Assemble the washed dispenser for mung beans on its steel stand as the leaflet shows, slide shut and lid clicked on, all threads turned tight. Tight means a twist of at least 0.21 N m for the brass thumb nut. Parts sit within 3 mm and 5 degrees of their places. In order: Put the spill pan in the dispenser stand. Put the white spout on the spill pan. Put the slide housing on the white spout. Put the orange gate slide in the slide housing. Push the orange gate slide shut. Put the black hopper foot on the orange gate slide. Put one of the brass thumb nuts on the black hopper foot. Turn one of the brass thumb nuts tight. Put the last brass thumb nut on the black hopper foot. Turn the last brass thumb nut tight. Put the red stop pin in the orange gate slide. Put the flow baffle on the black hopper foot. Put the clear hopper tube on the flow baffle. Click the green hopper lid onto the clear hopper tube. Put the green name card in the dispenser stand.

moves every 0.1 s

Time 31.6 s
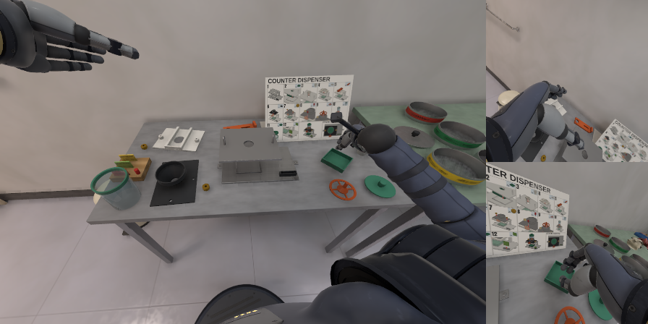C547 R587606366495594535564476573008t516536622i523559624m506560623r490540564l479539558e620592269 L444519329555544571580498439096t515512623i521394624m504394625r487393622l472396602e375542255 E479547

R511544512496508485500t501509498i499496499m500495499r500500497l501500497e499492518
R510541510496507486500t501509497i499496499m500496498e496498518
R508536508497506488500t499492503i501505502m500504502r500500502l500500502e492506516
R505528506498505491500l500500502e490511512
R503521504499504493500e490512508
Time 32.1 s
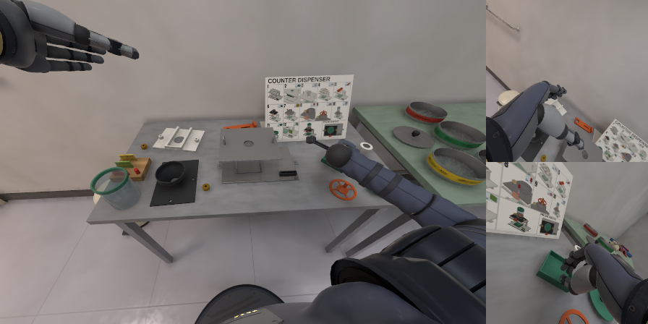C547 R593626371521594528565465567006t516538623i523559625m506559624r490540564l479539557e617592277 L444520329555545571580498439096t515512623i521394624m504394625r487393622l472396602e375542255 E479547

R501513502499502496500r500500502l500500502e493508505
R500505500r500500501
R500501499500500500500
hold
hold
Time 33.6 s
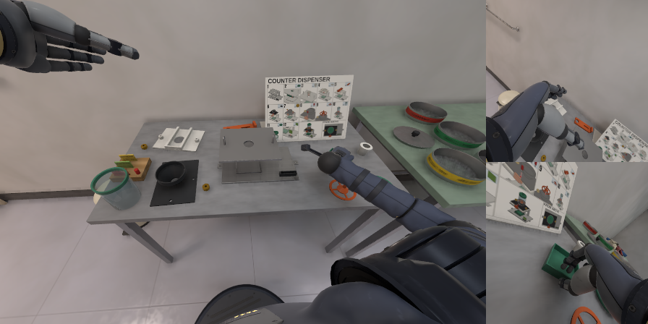C547 R594636372526593526566463565016t515531625i524563626m506562625r490540566l478539560e614597278 L444520329555545571580498439096t515512623i521394624m504394625r487393622l472396602e375542255 E479547

R501506501
R501505501
R501503500
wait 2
Rt500501500i500498500m500499500
Rt500505500i500494500m500495500
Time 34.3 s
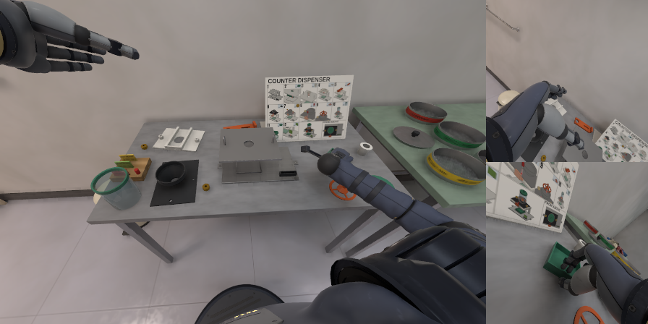C547 R595638373526593527566463565015t515532624i524562626m506562625r490540566l478539560e614598278 L444520329555544571580498439096t515512623i521394624m504394625r487393622l472396602e375543255 E479547

Rt500505500
Rt500505500i500494500m500495500
Rt500505500i500494500m500495500
Rt500505500i500494500m500495500
Rt500502500m500495500
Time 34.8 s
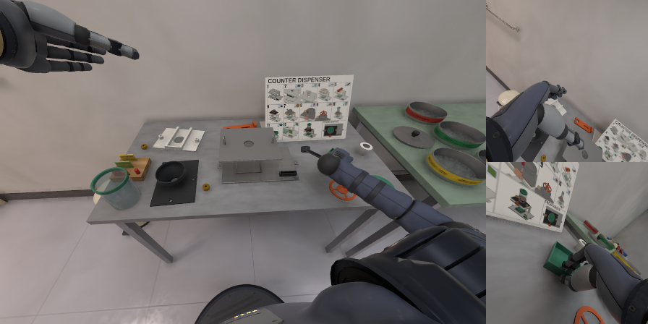C547 R595638372526593526566463565001t515538625i524555627m506555626r490540566l478539560e614598278 L444520329555545571580498439096t515512623i521394624m504394625r487393622l472396602e375542255 E479547

Rt500504498i499496498m500499498l501500499
Rt501509496i498495497m500497497r500500498l501500498
Rt501512495i498495497m500497497r500500497l501500497
Rt501511496m500496498r500500497
Rr500500497l501500497
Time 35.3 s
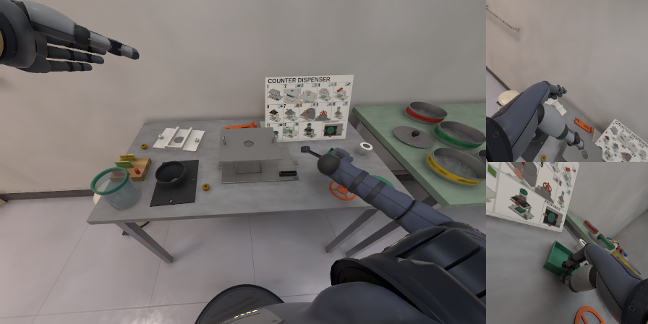C547 R595638372526593526566463565000t515540624i524553625m506555625r490540563l479539557e614598278 L444520329555545571580498439096t515512623i521394624m504394625r487393622l472396602e375542255 E479547

Rt501509497r500500497
Rr500500497l501500498
Rm499495498r500500497l500500498
R499494500
R498486499500499499500r500501497l500500498
R492478496501498499500
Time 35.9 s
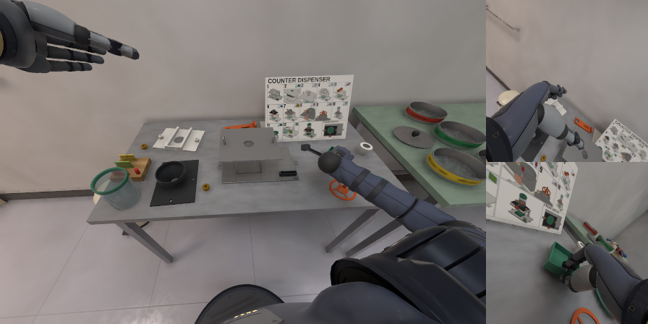C547 R594634372527592527565462566000t515540624i524554625m506555625r490540558l479539553e614597278 L444520329555545571580498439096t515512623i521394624m504394625r487393622l472396602e375542255 E479547

R483474491501496499500e505490503
R472475485501495499500r500501499l500501499e503493504
R462480480502494498500e498501504
R457486477502492498500
R456491476501491499500r499501499l500501499
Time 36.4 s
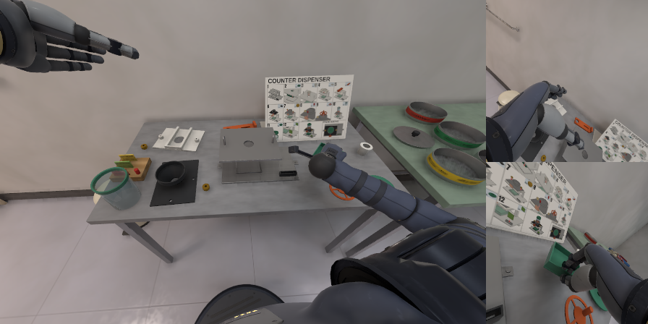C547 R576623362526591533556458572000t515540624i524554625m506555625r490541557l479540552e615596279 L444520329555545571580498439096t515512623i521394624m504394625r487393622l472396602e375542255 E479547

R455495475501491499500
R455498474502490499500
R455499474502489499500e487515503
R455501475502488499500e485515504
R454503477502487499500e483517503
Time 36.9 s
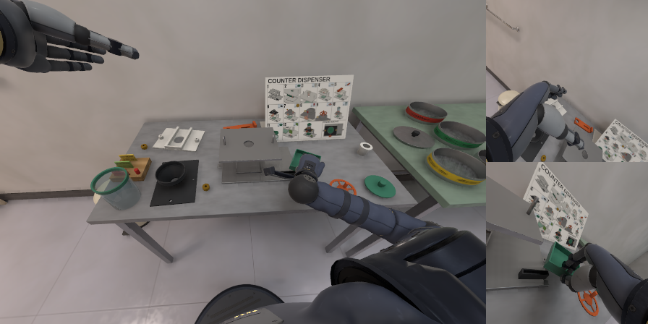C547 R551622348520589541539454580000t515540624i524554625m506555625r490542556l478541551e607605281 L444520329555545571580498439096t515512623i521394624m504394625r487393622l472396602e375542255 E479547

R454505479501485499500e482518501
R453507483501484500500e482518501
R452509486502483500500e482517501
R452510489502483500500e482515502
R453512491502483500500e482513502
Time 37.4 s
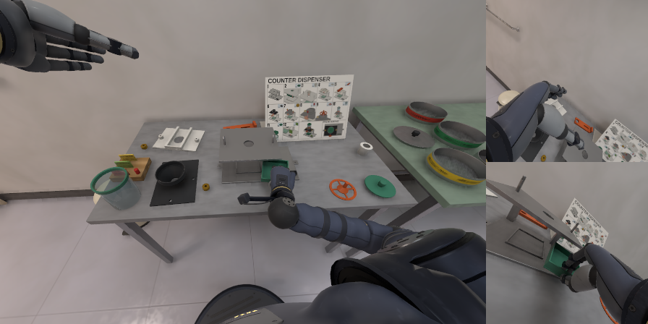C547 R524627340507587548512451586000t515540624i524554625m506555625r490542556l478541551e596614282 L444519329555545571580498439096t515512623i521394624m504394625r487393622l472396602e375542255 E479547

R456512494502485500500e484511503
R462511496502487500500
R470509498502489501500
R478507499501492501500
R487504499500495501500
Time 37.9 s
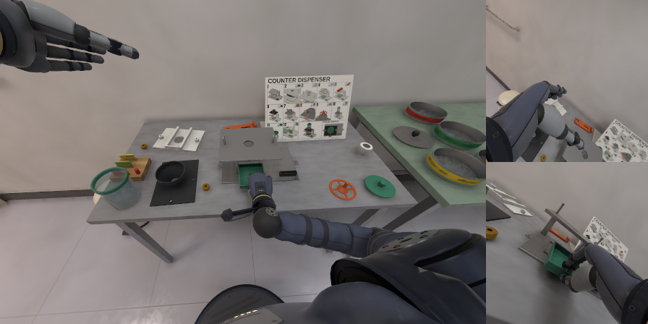C547 R506632339497586551495449586000t515540624i524554625m506555625r490542556l478541551e588619283 L444519329555545571580498439096t515512623i521394624m504394625r487393622l472396602e375542255 E479547

hold
hold
hold
R500500502
R499502507501501499500
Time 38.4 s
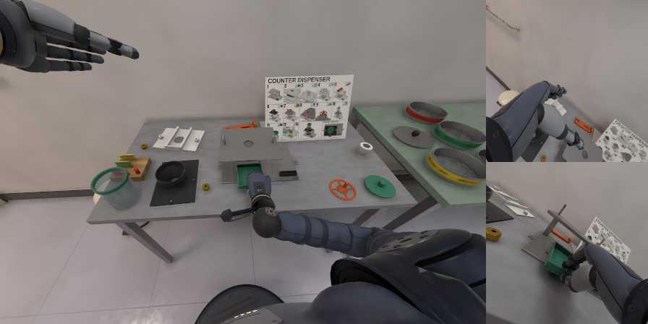C547 R506632339496586551494449586000t515540624i524554625m506555625r490542556l478541551e588619283 L444519329555545571580498439096t515512623i521394624m504394625r487393622l472396602e375542255 E479547

R499504513501502499500
R498504517500502499500
R498505518500502499500
R499504516e495498508
R499504512501501500500e497498507
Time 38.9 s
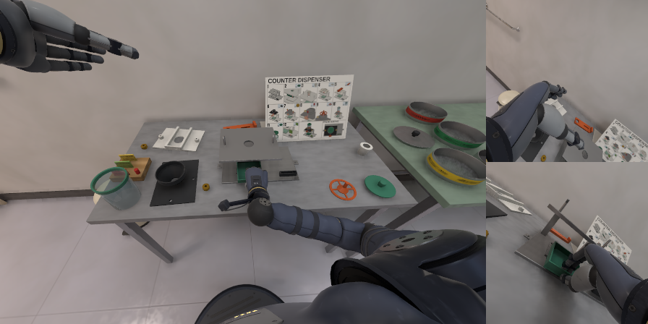C547 R505635348500586552496448586000t515540624i524554625m506555625r490542556l478541551e585620286 L444519329555545571580498439096t515512623i521394624m504394625r487393622l472396602e375542255 E479547

R500503509
R500503506
hold
hold
hold
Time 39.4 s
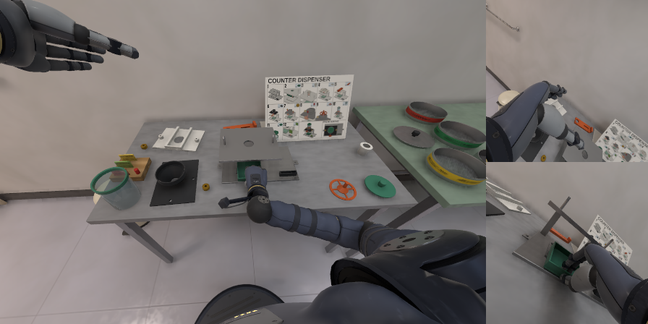C547 R505636350500585552497448585000t515540624i524554625m506555625r490542556l478541551e585619287 L444519329555544571580498439096t515512623i521394624m504394625r487393622l472396602e375542255 E479547

Rt501504499i500497499m500497499
Rt500501500i500499500m500499500
Rt500499500i500502500m500502500
Rt500498500i500503500m500503500
Rt500496500i500504500m500504500
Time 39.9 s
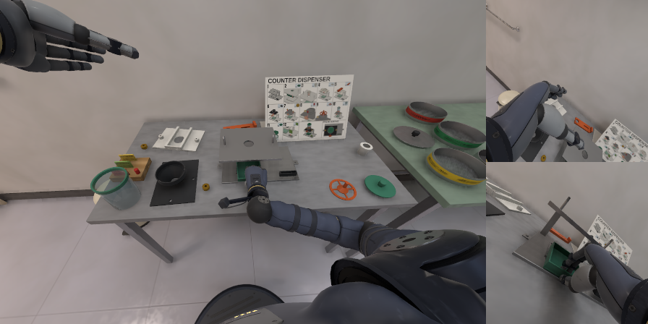C547 R505636350500585552497448585004t515537624i524556626m506557626r490542556l478541551e585619287 L444519329555544571580498439096t515512623i521394624m504394625r487393622l472396602e375542255 E479547

Rt500493500i500507500m500505500r500499502l500499502
Rt500495500l501498503
Rr500499506l501499505
Rr500499504
Rl500500502
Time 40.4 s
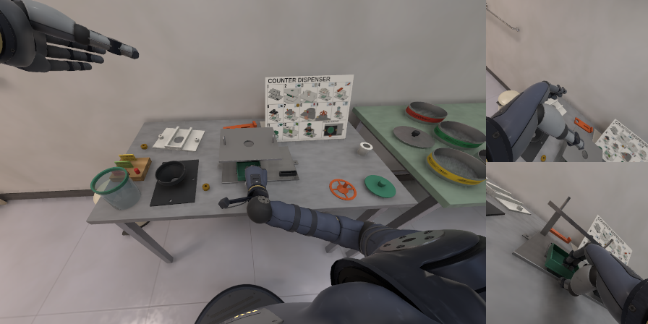C547 R505636350500585552497448585015t515532624i524562626m506562626r490540561l479539556e585619287 L444519329555544571580498439096t515512623i521394624m504394625r487393622l472396602e375542255 E479547

Rt500499500r500500502l500500502
Rr500500502
Rr500500502
Rr500500502l500500502
Rr500500502
R499499500500500501500r500500502
R498498501500499505500l501500501
R498497501501499508500
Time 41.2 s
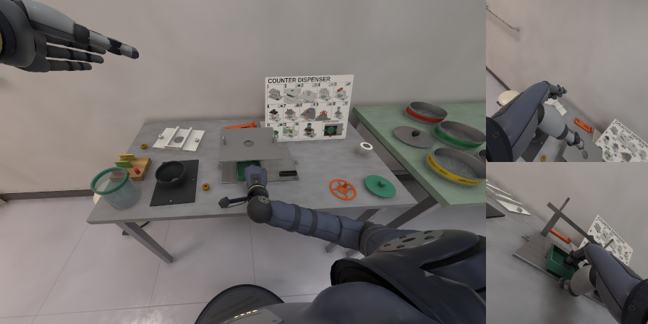C547 R504635350498585552497448585016t515531624i524562626m506562626r490540566l478539559e585619287 L444519329555545571580498439096t515512623i521394624m504394625r487393622l472396602e375542255 E479547

R498496501502498510500
R495497501503498510500
R492498500502499510500
R493499501502500509500
R497500502503500509500
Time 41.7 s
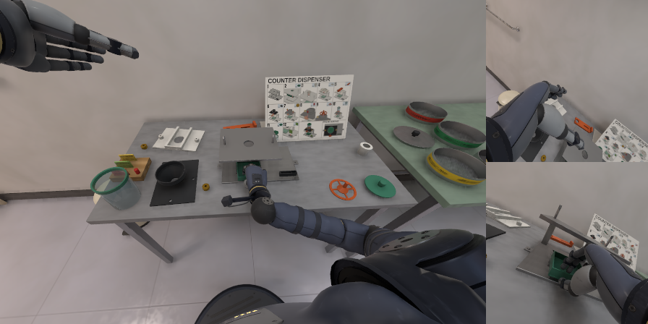C547 R501634351481581555506445583016t515531624i524562626m506562626r490540566l479539560e587620284 L444519329555544571580498439096t515512623i521394624m504394625r487393622l472396602e375542255 E479547

R500501502502501509500
R502501502502501509500
R502500503502501509500
R502500503502501509500
R501500503503501509500e504499496
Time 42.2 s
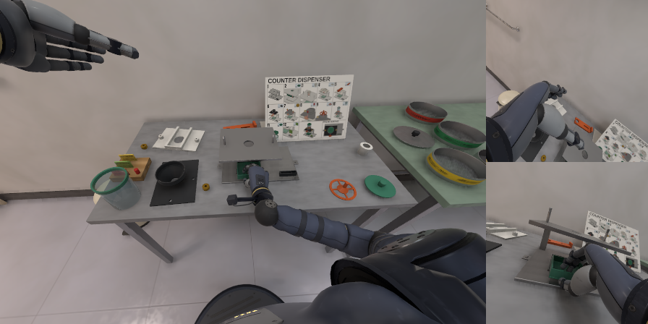C547 R501634353468574559517444581016t515531624i524562626m506562626r490540566l479539560e589620280 L444519329555544571580498439096t515512623i521394624m504394625r487393622l472396602e375542255 E479547

R501501503503501509500
R502501503502501508500
R502501504501501508500
R501500504501501507500
R501500502501501506500
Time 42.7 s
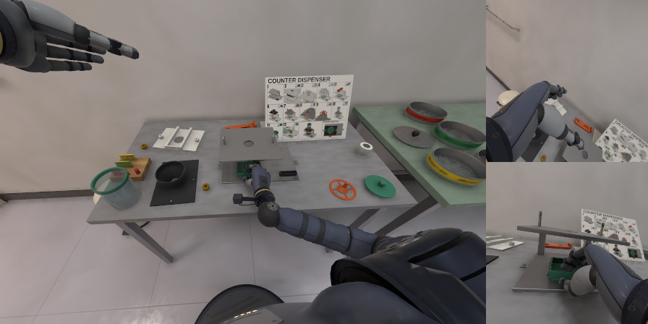C547 R501634355458566562527444578016t515531624i524562626m506562626r490540566l479539560e591620278 L444519329555545571580498439096t515512623i521394624m504394625r487393622l472396602e375542255 E479547

R501500501501501504500
R500500501
hold
hold
hold
R501500498500499498500
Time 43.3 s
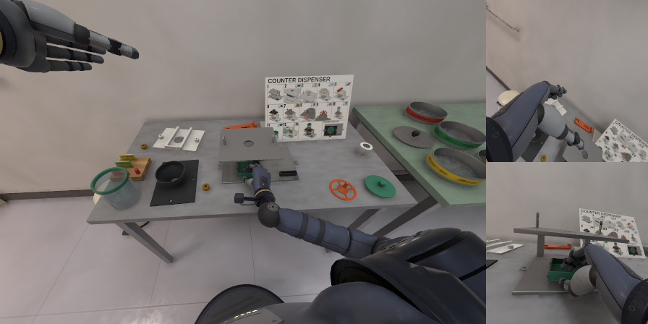C547 R501634355456565563529444578016t515531624i524562626m506562626r490540566l479539560e590621277 L444519329555544571580498439096t515512623i521394624m504394625r487393622l472396602e375542255 E479547

R503500497500499495500
R506500498500499496500
R508500500500499498500
R511500501
R512500501500500501500
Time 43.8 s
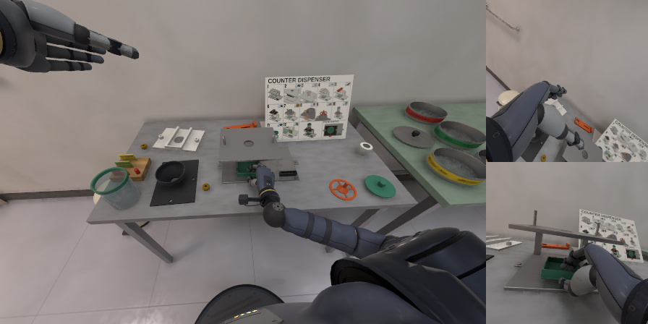C547 R506634355459567562526443578016t515531624i524562626m506562626r490540566l479539560e594618277 L444519329555544571580498439096t515512623i521394624m504394625r487393622l472396602e375542255 E479547

R509500503501501503500
R504500506502501506500
R502501509502502509500e499501499
R502501511502502510500
R501501512501501508500
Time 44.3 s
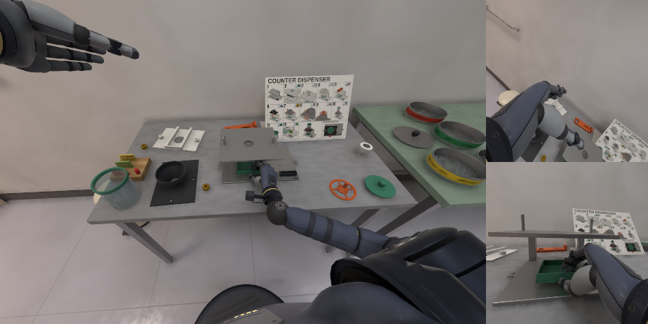C547 R507634359452558565535445576016t515531624i524562626m506562626r490540566l479539560e596618276 L444519329555544571580498439096t515512623i521394624m504394625r487393622l472396602e375542255 E479547

R501501513501501506500
R501500512501501505500
R500501509
R500501505
Rt501503500
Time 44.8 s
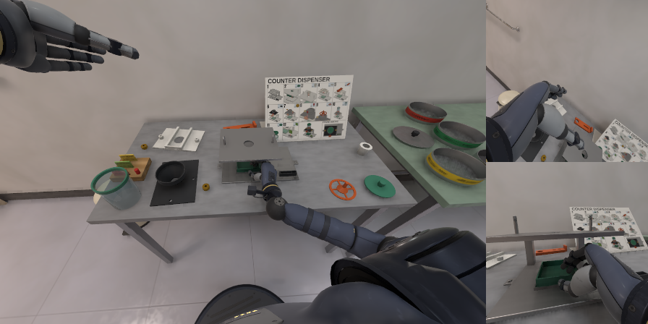C547 R507634364449555566539447575019t514528625i524562626m506562626r490540566l479539560e594619277 L444519329555544571580498439096t515512623i521394624m504394625r487393622l472396602e375542255 E479547

R500500501501501500500t501504500
R500500499t501505500
R500500499t501506499
R500500499500500500500
Rt501505499
Rt501505499
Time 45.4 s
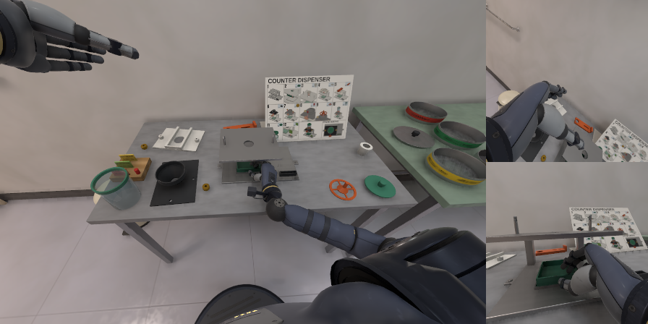C547 R507634363449555566540447575016t515531625i524562626m506562626r490540566l479539560e594619276 L444519329555544571580498439096t515512623i521394624m504394625r487393622l472396602e375542255 E479547

hold
R500498499502502500500
R500497497504504500500
R500497495504503500500t500503499
R500498490502502500500t500498500
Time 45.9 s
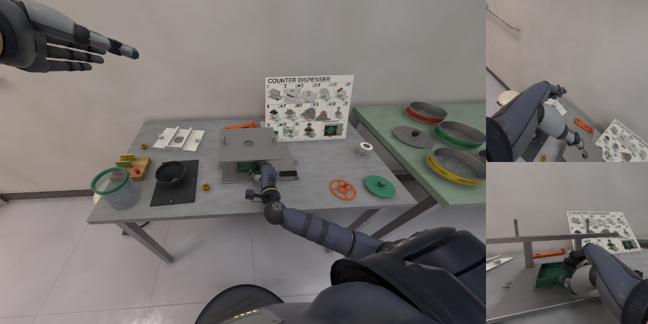C547 R508633361452552571542443571012t516535624i524562626m506562626r490540566l479539560e592620274 L444520329555544571580498439096t515512623i521394624m504394625r487393622l472396602e375542255 E479547

R501497481500501499500
R501495472498499498500t499497501e511495490
R502493471497497498500e515492493
R502492475496497498500e514492494
R503494483495500499500
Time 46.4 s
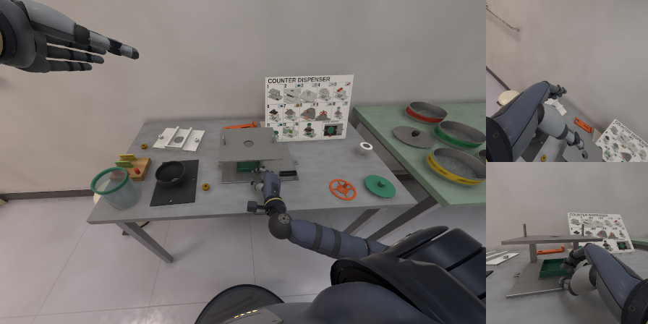C547 R509630347452557567539446575016t515531625i524562626m506562626r490540566l479539560e598618270 L444519329555544571580498439096t515512623i521394624m504394625r487393622l472396602e375543255 E479547

R506497491495504501500
R517498496494508504500
R530498500493512505500
R542497504492514506500e515489494
R549497508492515507500e520484496
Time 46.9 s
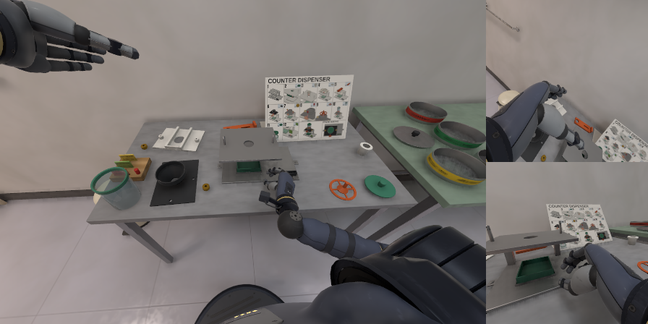C547 R525629347460562567558460571016t515531625i524562626m506562626r490540566l479539560e602615266 L444519329555544571580498439096t515512623i521394624m504394625r487393622l472396602e375542255 E479547

R551496511492516507500e521481497
R551495513492516507500e520480498
R551493515493515508500e519479499
R550491516493515508500e517480501
R549490518493516507500e514481503
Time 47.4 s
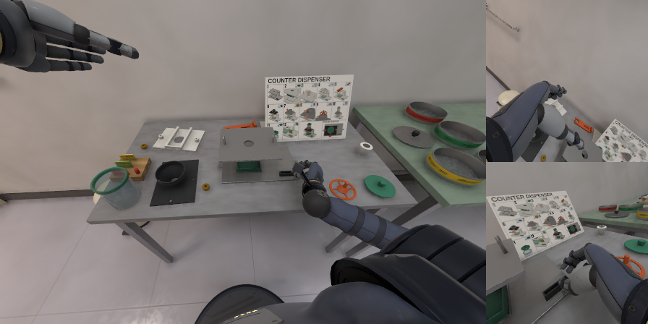C547 R553625355469566568581480556016t515531625i524562626m506562626r490540566l479539560e614604265 L444519329555544571580498439096t515512623i521394624m504394625r487393622l472396602e375542255 E479547

R549489520492516506500e511483505
R549489521493515506500e510484505
R548491521493514505500e508486506
R548492522493513504500e505489507
R548493522493513503500e504490508
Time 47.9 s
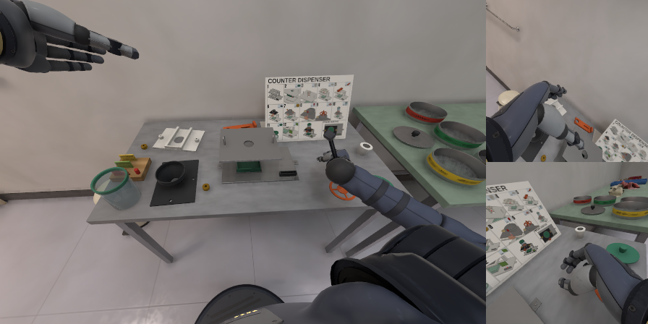C547 R580621367480573565594495534016t515531625i524562626m506562626r490540566l479539560e619595267 L444519329555544571580498439096t515512623i521394624m504394625r487393622l472396602e375542255 E479547

R549494522494512502500e504490509
R549495522495511502500e503491510
R549498521495511501500e502491511
R549499521495511501500e501490514
R549500521495510500500e501489515
